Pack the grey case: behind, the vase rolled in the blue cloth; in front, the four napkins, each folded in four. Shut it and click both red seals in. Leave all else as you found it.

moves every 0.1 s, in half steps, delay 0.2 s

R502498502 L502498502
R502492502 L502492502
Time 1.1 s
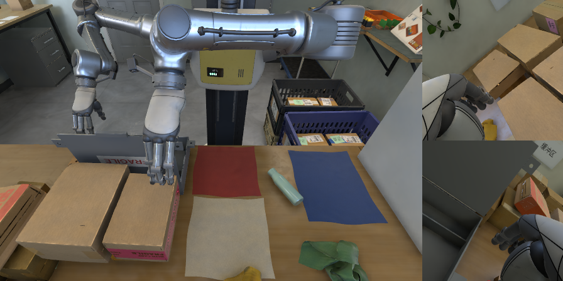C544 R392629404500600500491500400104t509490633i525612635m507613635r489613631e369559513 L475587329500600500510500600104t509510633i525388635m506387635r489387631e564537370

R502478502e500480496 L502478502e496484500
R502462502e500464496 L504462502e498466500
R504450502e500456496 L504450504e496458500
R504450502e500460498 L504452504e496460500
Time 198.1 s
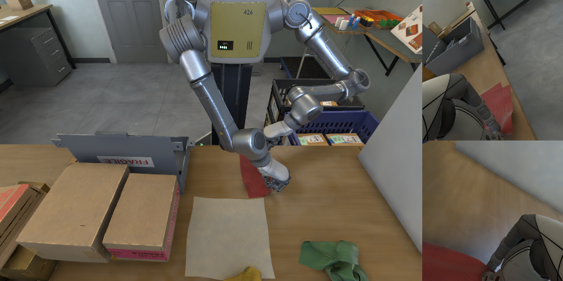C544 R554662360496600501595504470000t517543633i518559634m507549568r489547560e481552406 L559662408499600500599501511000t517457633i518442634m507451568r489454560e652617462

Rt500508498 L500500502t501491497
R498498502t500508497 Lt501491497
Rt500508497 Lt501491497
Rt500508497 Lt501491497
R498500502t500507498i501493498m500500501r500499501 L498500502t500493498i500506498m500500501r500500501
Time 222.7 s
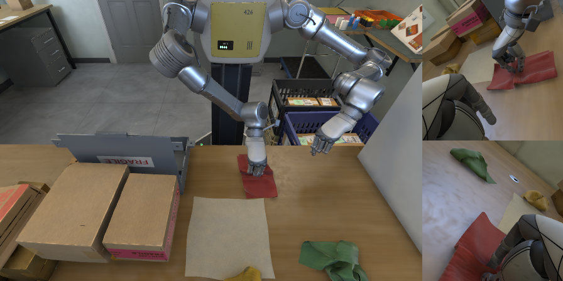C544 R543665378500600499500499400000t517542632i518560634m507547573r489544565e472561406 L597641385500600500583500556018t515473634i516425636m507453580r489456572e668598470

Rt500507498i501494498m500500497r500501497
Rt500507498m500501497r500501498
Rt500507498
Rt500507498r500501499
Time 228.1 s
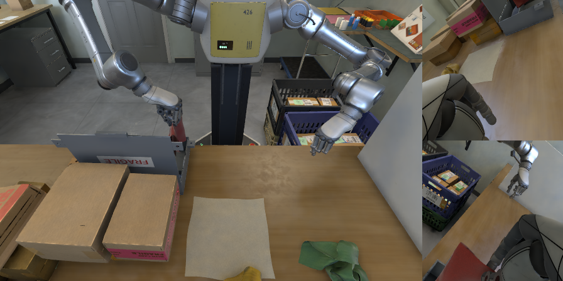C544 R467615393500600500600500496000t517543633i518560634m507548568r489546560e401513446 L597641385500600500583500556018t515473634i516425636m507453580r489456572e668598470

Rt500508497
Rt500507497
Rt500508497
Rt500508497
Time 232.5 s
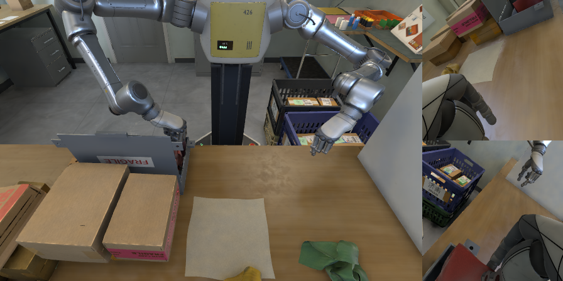C544 R468640394500600500600500496000t517544633i518560634m507548568r489546560e397535440 L597641385500600500583500556018t515473634i516425636m507453580r489456572e668598470

R476518504t500508497
R476520504t500508497
R474522502t500508497
R470522502t500508497
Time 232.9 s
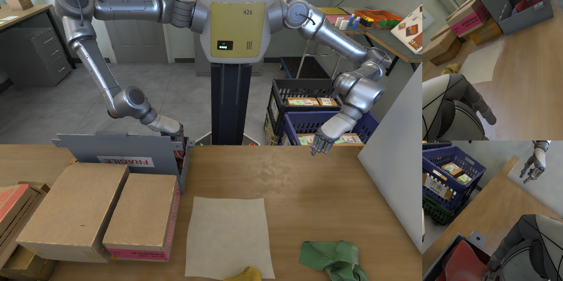C544 R463644394500600500600500496000t517544633i518560634m507548568r489546560e395539441 L597641385500600500583500556018t515473634i516425636m507453580r489456572e668598470

R468524504t500508497
R468522502t500508497
R470522502t500508497
R472522502t500508497
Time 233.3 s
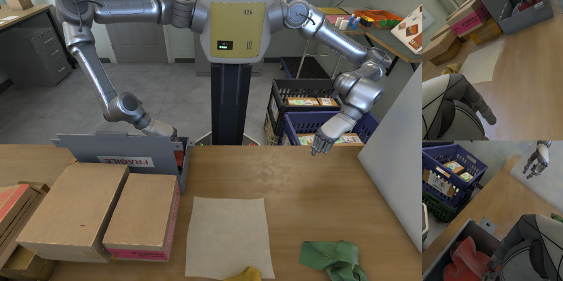C544 R457649394500600500600500496000t517544633i518560634m507548568r489546560e392543443 L597641385500600500583500556018t515473634i516425636m507453580r489456572e668598470

R472522502t500508497
R472522502t500508497
R474522502t500508497
R474520504t500508497
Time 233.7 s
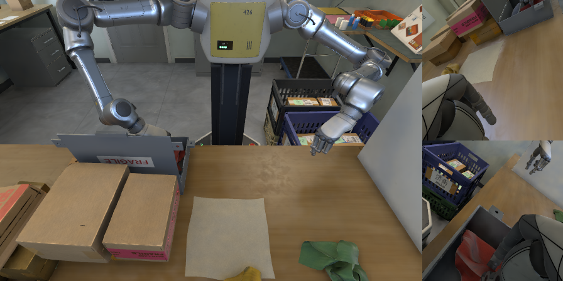C544 R450655394500600500600500496000t517543633i518560634m507548568r489546560e390547445 L597641385500600500583500556018t515473634i516425636m507453580r489456572e668598470

R474520502t500508497
R476520502t500508497
R480516502t500508497
R482512502t500508497
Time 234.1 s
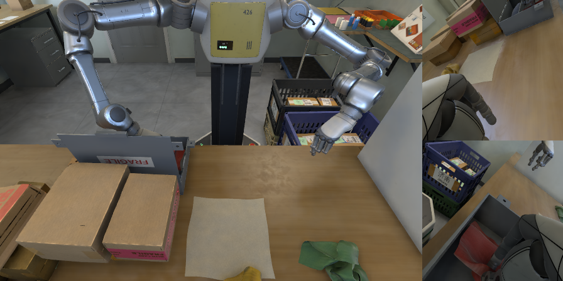C544 R445659394500600500600500496000t517543633i518560634m507548568r489546560e389550446 L597641385500600500583500556018t515473634i516425636m507453580r489456572e668598470

R488508502t500508498
R492506502t500508498
Rt500508497
Rt500508497
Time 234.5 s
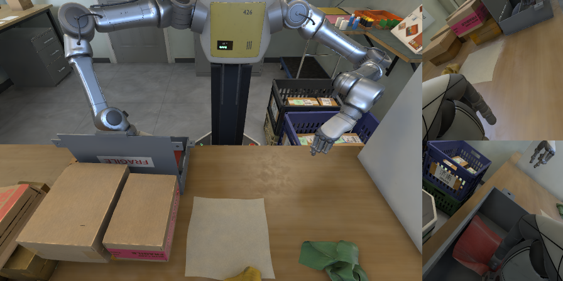C544 R442662395500600500600500496000t517544633i518560634m507548568r489546560e388552447 L597641385500600500583500556018t515473634i516425636m507453580r489456572e668598470

Rt500508497
Rt500508497
Rt500508497
Rt500508497
R502498500t500508497
Rt500508497
Rt500508497
Rt500508497
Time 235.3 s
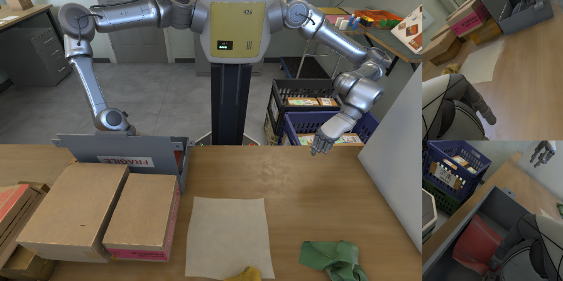C544 R442662394500600500600500496000t517544633i518560634m507548568r489546560e388552447 L597641385500600500583500556018t515473634i516425636m507453580r489456572e668598470

Rt500508497
Rt500508497
R504494502t500508497
R506486502t500508497
R510476502t500508497
R516466502t500508497
R522456502t500508497
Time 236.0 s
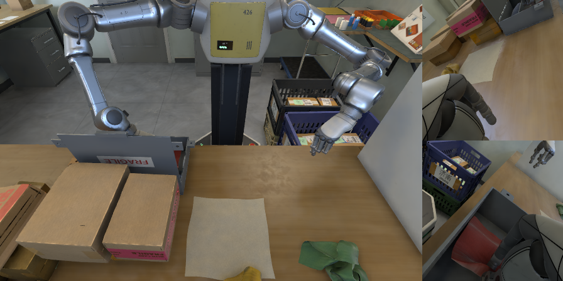C544 R443659394500600500600500496000t517544633i518560634m507548568r489546560e388550447 L597641385500600500583500556018t515473634i516425636m507453580r489456572e668598470

R524452502t500508497
R526448502t500508497
R528446502t500508497
R528442502t500508497
